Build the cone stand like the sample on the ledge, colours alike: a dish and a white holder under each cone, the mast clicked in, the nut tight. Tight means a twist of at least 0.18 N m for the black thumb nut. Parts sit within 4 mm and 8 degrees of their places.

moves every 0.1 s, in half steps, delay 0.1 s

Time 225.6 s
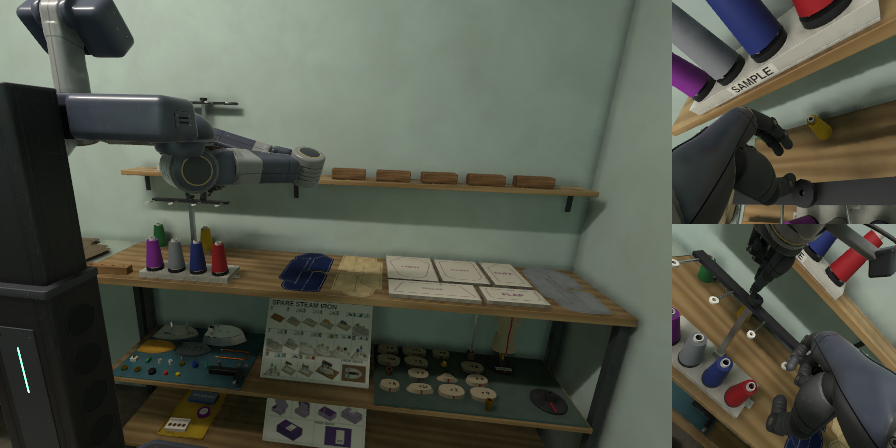C516 R399557514500600508491492599020t517523606i517571607m506543574r490540566l478539560e479526484 L369559554498600505527505404028t510474623i523431625m506431625r490458557l478460552e299506526

L526500482
L516500476t505508502
L504502472t502509502
L490502472t499509502
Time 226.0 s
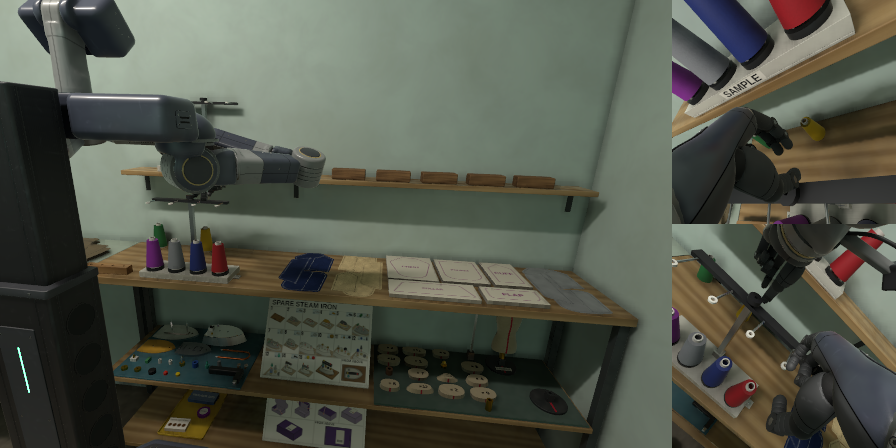C516 R400557514499600508491492599020t517523606i517571607m506543574r490540566l478539560e479526484 L375559553499600505527505404026t519472624i523431625m506431625r490459561l478460556e304506527

L480500476t497508501
L472500484t494506500
L468500492t491504500e474494494
L468500500t490499499
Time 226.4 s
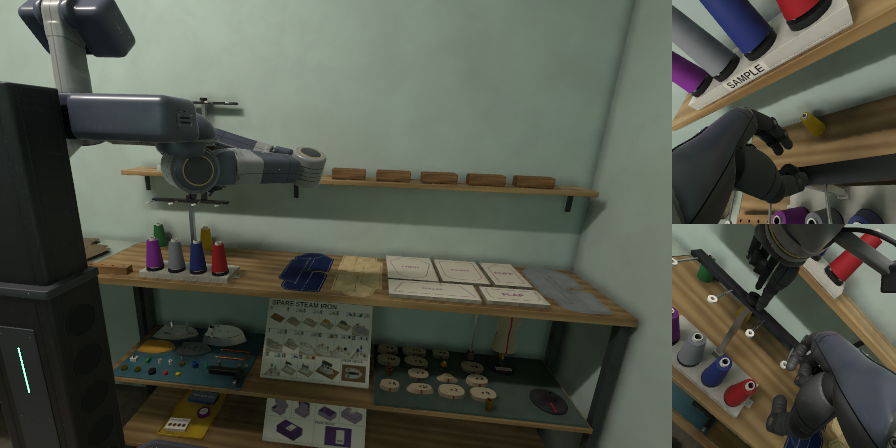C516 R400557514499600508491492599020t517523606i517571607m506543574r490540566l478539560e479526484 L373559549499600505527505404036t523482625i523431625m506431625r490459561l478460556e302506527

L470500512t490494499
L480500520t492490499
L492500524t496488499
L504500522t500488499
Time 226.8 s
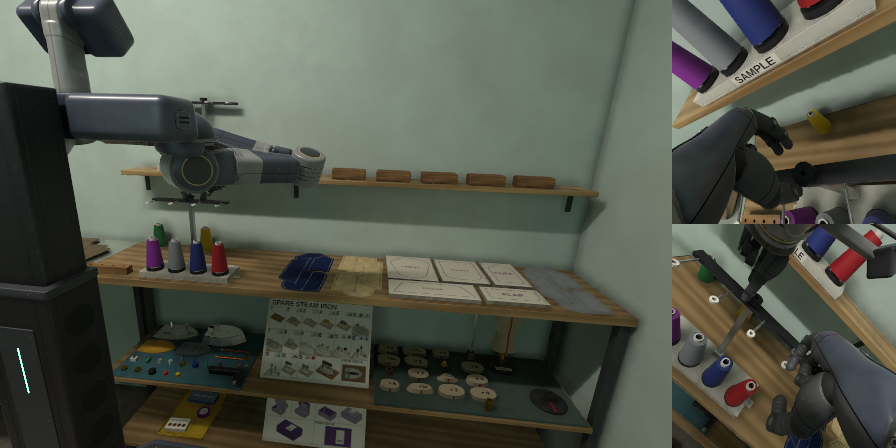C516 R400557514499600508491492599020t517523606i517571607m506543574r490540566l478539560e479526484 L368559550499600505527505404041t513486625i523431625m506431625r490459561l478460556e297506525

L516498516t503491499
L524498508t504494499
L526498500t505497500
L524500492t505501500
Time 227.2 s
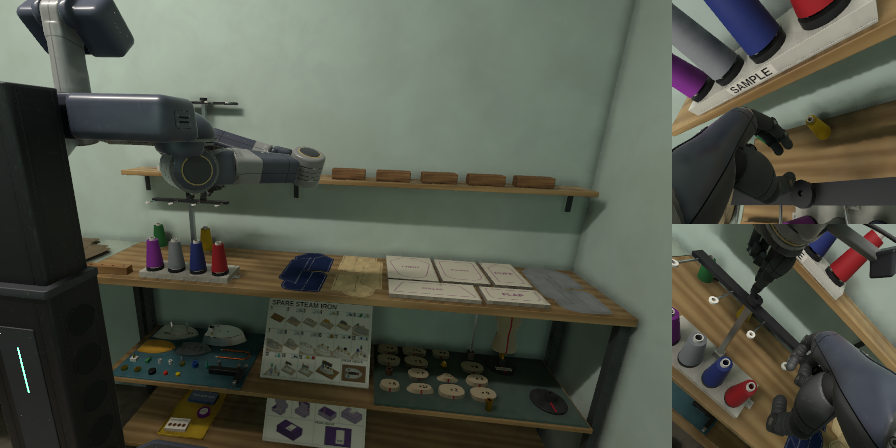C516 R399557514499600508491492599020t517523606i517571607m506543574r490540566l478539560e479526484 L370559555499600505527505404025t510471623i523431625m506430625r490459561l478460556e300507526

L520500484t505504501
L512500484t503506501e516494500
Lt502509502
Lt501510502
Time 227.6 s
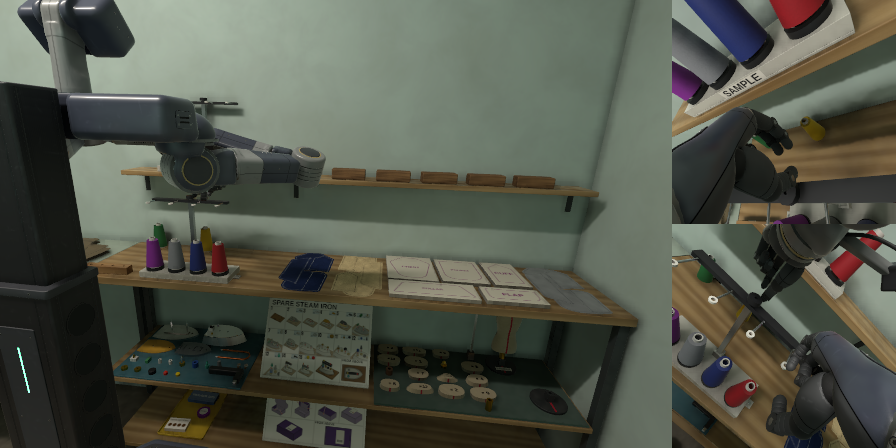C516 R400557514499600508491492599020t517523606i517571607m506543574r490540566l478539560e479526484 L374559553499600505527505404022t516468623i523431625m506430625r490459561l478460556e304506527

Lt499510502
Lt498510502
Lt497509501
Lt496509501
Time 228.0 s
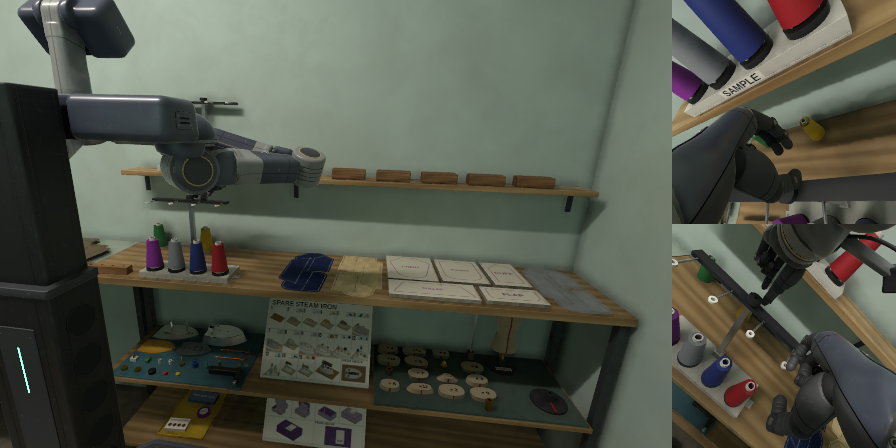C516 R400557514499600508491492599020t517523606i517571607m506543574r490540566l478539560e479526484 L375559553499600505527505404028t518473624i523431625m506430625r490459561l478460556e304506527

hold
L496500492t495507501
L494500488
L494500484t494506500
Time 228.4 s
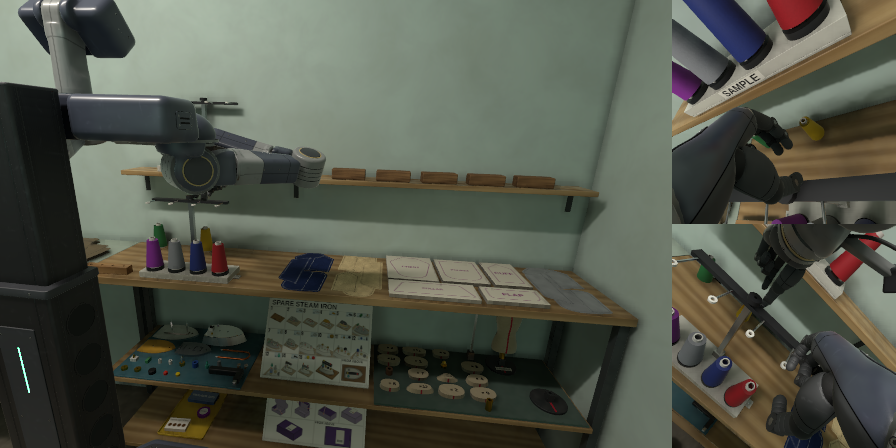C516 R400557514499600508491492599020t517523606i517571607m506543574r490540566l478539560e479526484 L375559553499600505527505404032t518477625i523431625m506430625r490459561l478460556e304506527

L492500484t494504500
L490500484
L486500488t493502499
L484500490t493500499
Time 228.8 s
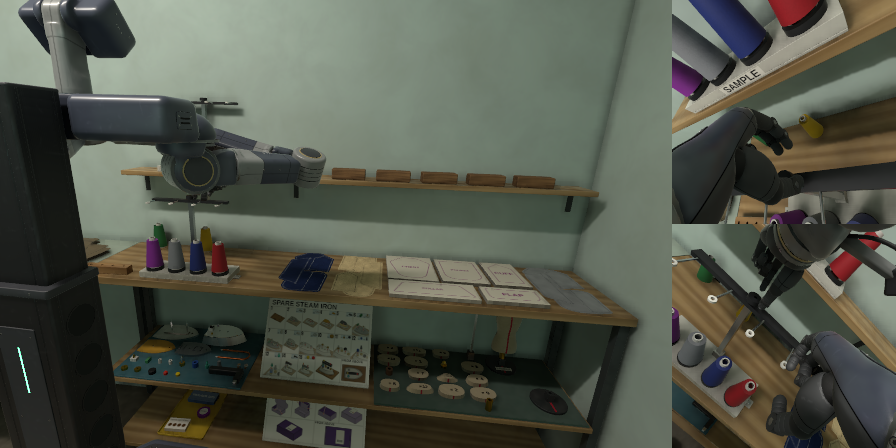C516 R400557514499600508491492599020t517523606i517571607m506543574r490540566l478539560e479526484 L375559550499600505527505404035t517481625i523431625m506430625r490459561l478460556e304506527

L482500492t493498499
L482500492t493495499
L482500496t493493499
L480498500t495492499
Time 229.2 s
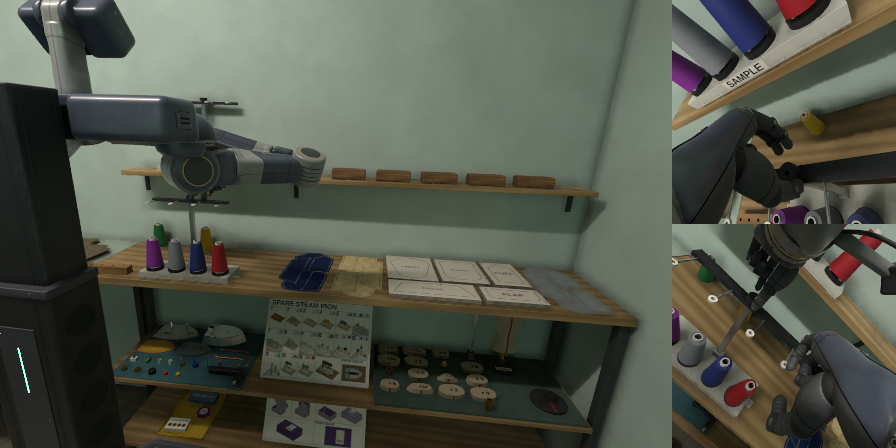C516 R400557514499600508491492599020t517523606i517571607m506543574r490540566l478539560e479526484 L373559548499600505527505404038t515484625i523431625m506430625r490459561l478460556e302506526

L480498502t496490499
L482498502t499489499
L484498504t501488498
L486498506
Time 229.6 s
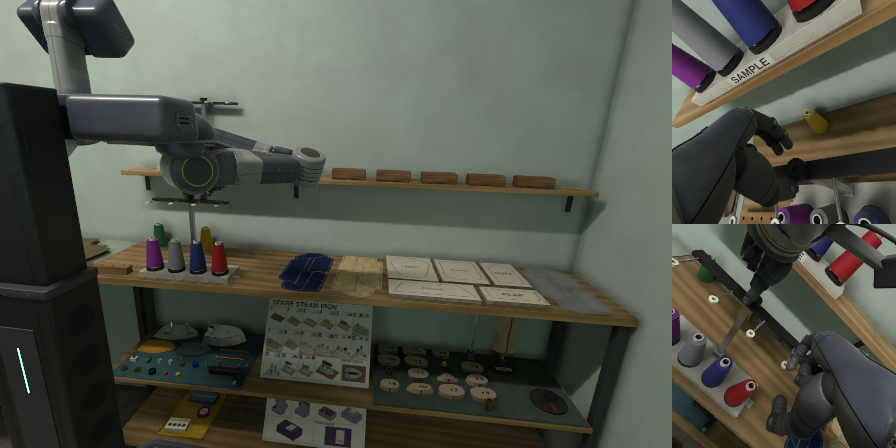C516 R400557514499600508491492599020t517523606i517571607m506543574r490540566l478539560e479526484 L370559548499600505527505404035t509481624i523431625m506430625r490459561l478460556e300506526

L488498510t504490498
L490498510t505492499
L492498510t506493499
L494498510t506495500
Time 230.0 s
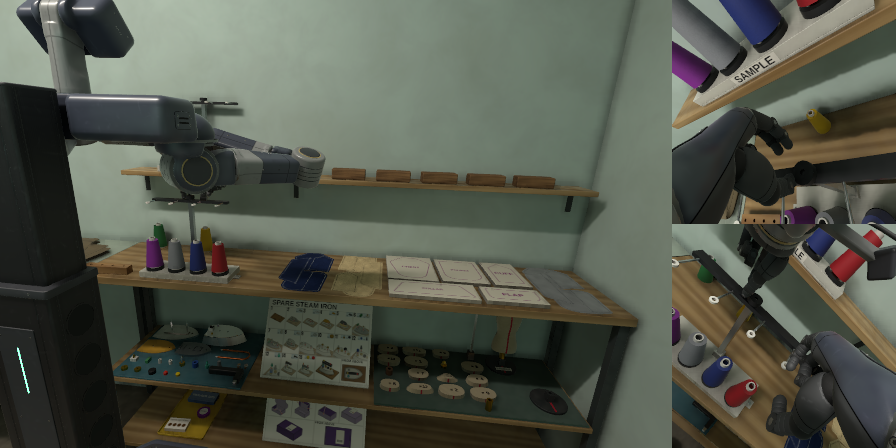C516 R400557514499600508491492599020t517523606i517571607m506543574r490540566l478539560e479526484 L368560549499600505527505404028t510474623i523431625m506430625r490459561l478460556e297506526

L498498510t506497500
L502498510
L504500510t505501501e504494500
L506500508t503503501
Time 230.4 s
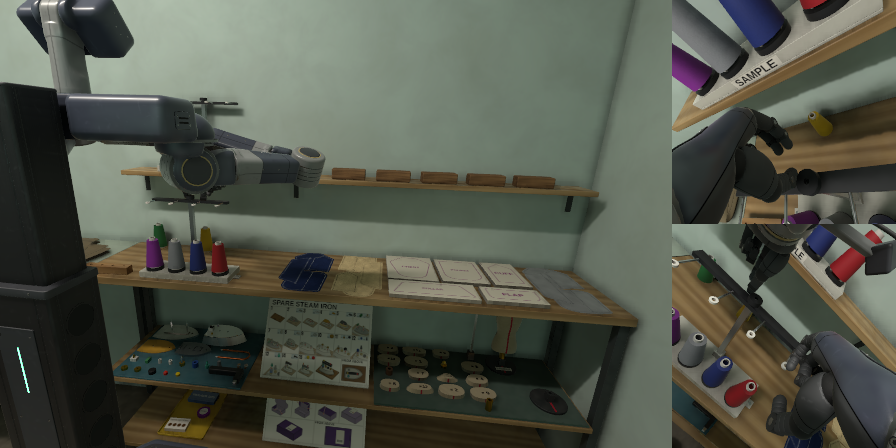C516 R399557514499600508491492599020t517523606i517571607m506543574r490540566l478539560e479526484 L367559552499600505527505404024t515470623i523431625m506430625r490459561l478460556e297507525

L508498504t502505501
L508498502t501505501
L510500502t501506501
L512500502t501507501
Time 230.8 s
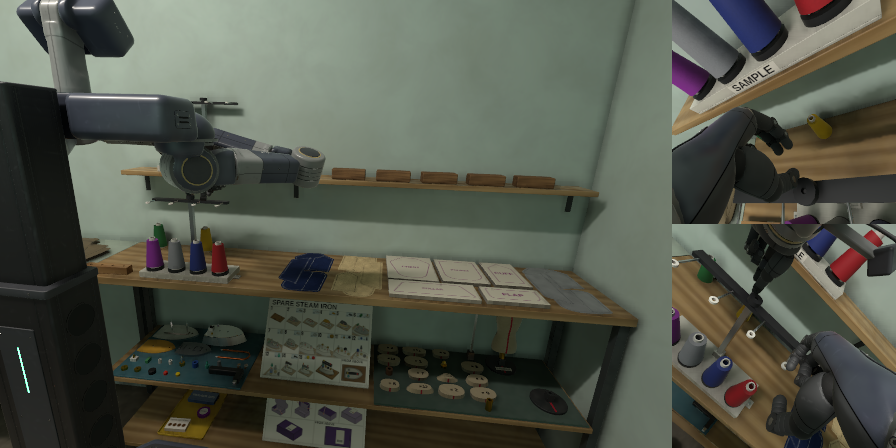C516 R399557514500600508491492599020t517523606i517571607m506543574r490540566l478539560e479526484 L368559554499600505527505404025t516471624i523431625m506430625r490459561l478460556e298506526

L514500500t502507501
L514500496t502508501
L514500494t502508501
L514500492t502509501
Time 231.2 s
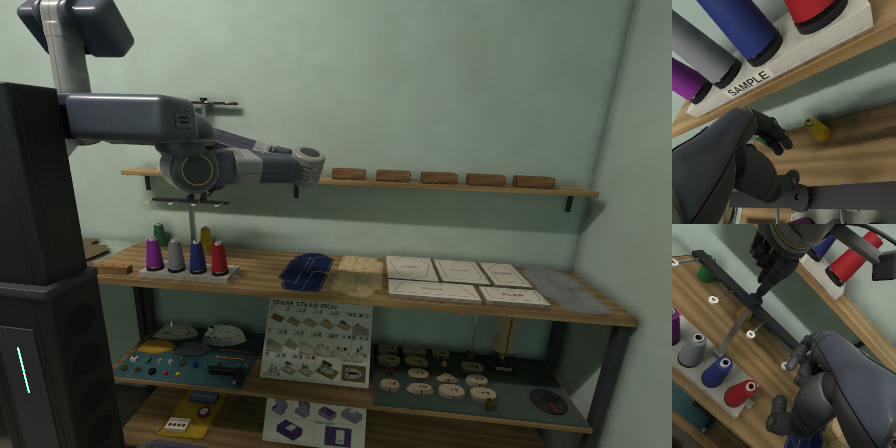C516 R400557514499600508491492599020t517523606i517571607m506543574r490540566l478539560e479526484 L371559555499600505527505404027t515473624i523431625m506430625r490459561l478460556e300506526

L510500490
L508500488t500509501
L508500486
L506500484t497509501
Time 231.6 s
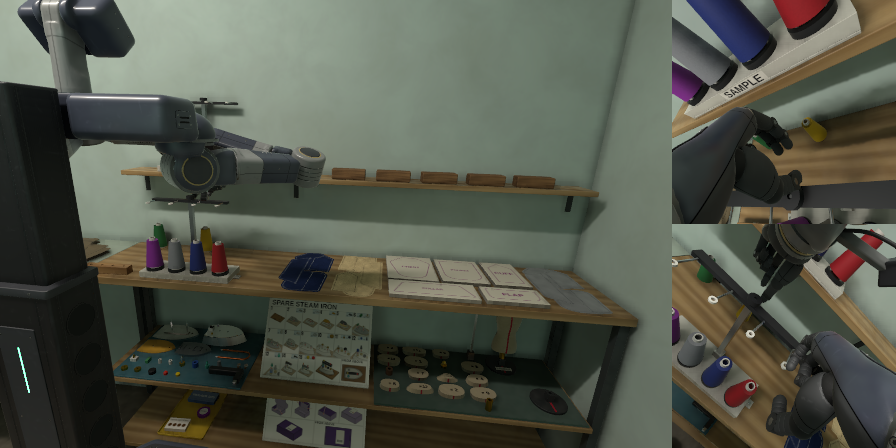C516 R400557514499600508491492599020t517523606i517571607m506543574r490540566l478539560e479526484 L373559554499600505527505404029t518474624i523431625m506430625r490459561l478460556e303506527

L502500484
L498500484t495509501
L496500484t495505501
L494500484t494504500
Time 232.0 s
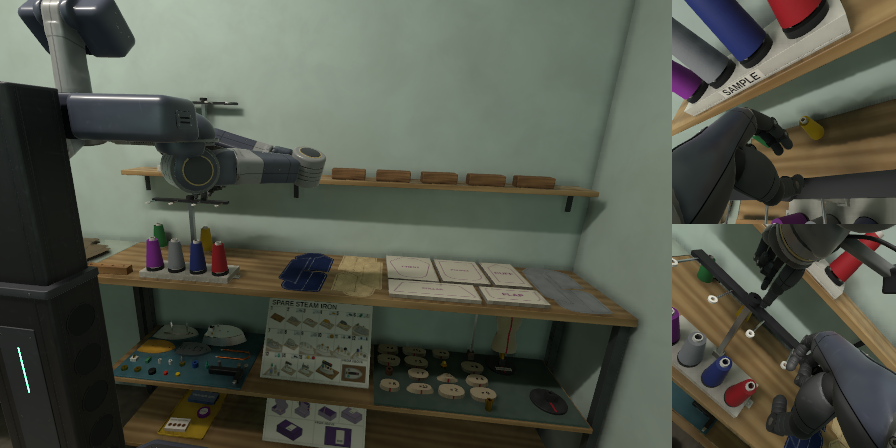C516 R400557514499600508491492599020t517523606i517571607m506543574r490540566l478539560e479526484 L375559552499600505527505404034t518480625i523431625m506430625r490459561l478460556e304506527

L490500484t493504500
L488500486
L484500486t491505500
L482500486t490505500
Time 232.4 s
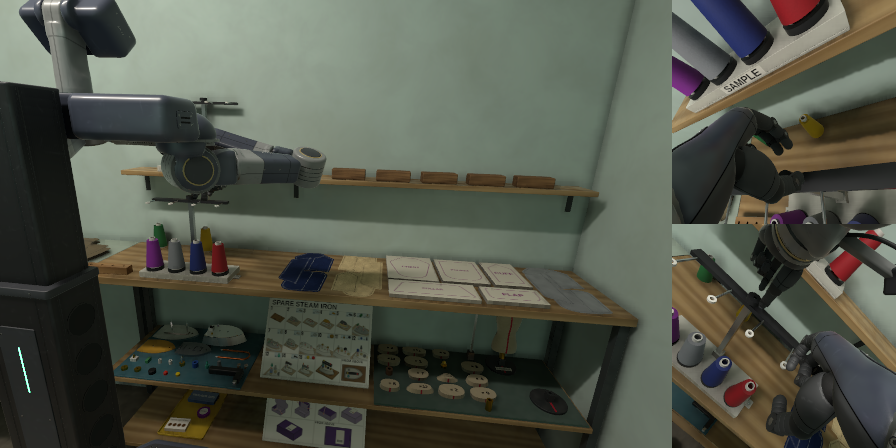C516 R400557514499600508491492599020t517523606i517571607m506543574r490540566l478539560e479526484 L375559550499600505527505404031t520476625i523431625m506430625r490459561l478460556e304507527

L480500488t488504500
L478500492t488501499
L478500498t488498499e486494496
L478500500t489494498
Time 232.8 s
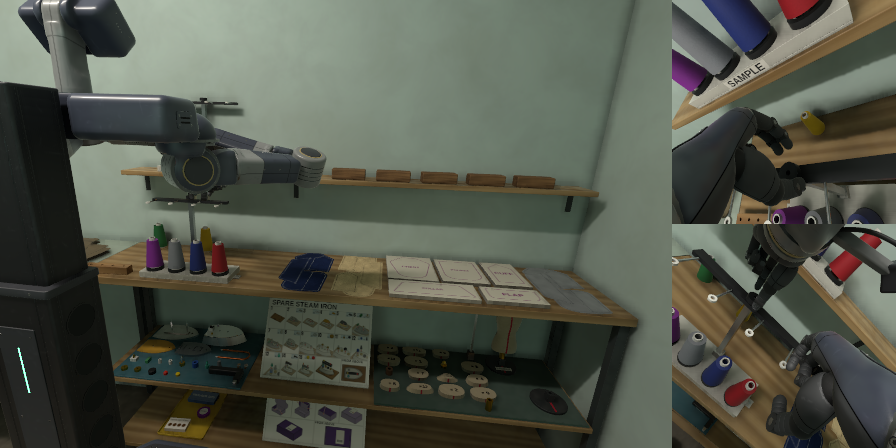C516 R400557514499600508491492599020t517523606i517571607m506543574r490540566l478539560e479526484 L373559548499600505527505404039t517484625i523431625m506430625r490459561l478460556e302507527

L482500502t496492499
L488498502t501492499
L490498504t507496500
L490498506t508497500
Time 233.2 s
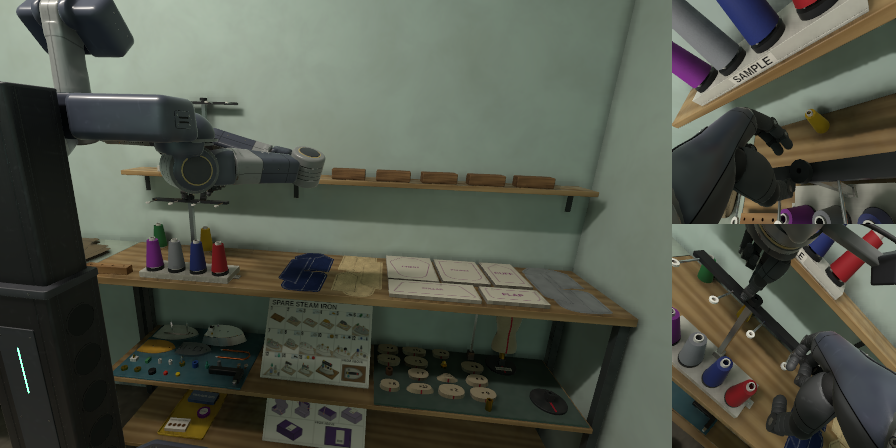C516 R399557514499600508491492599020t517523606i517571607m506543574r490540566l478539560e479526484 L369560549499600505527505404033t506479624i523431625m506430625r490459561l478460556e299506526

L492498506t509497500
L494498508t508496500
L496500510t507495500
L500500510t507496500
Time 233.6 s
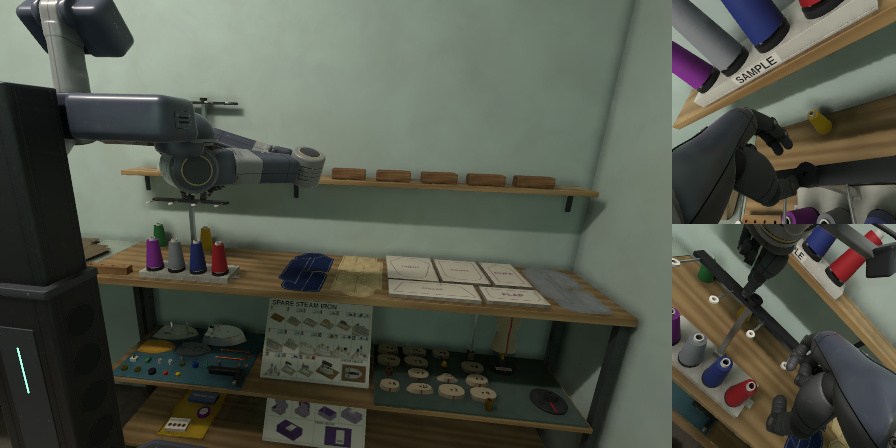C516 R399557514499600508491492599020t517523606i517571607m506543574r490540566l478539560e479526484 L367559550499600505527505404032t512478624i523431625m506430625r490459561l478460556e297506525

L504500510t506496500
L506498512
L500500498500500500500t507495500
L498500496t508494499
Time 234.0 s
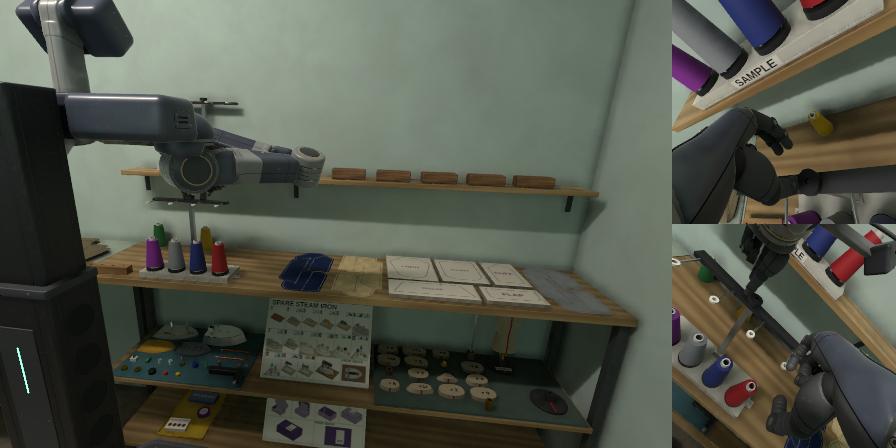C516 R399557514500600508491492599020t517523606i517571607m506543574r490540566l478539560e479526484 L367559552499600505527505404033t513478624i523431625m506430625r490459561l478460556e297506525

Lt507494499
hold
hold
hold
L508498484
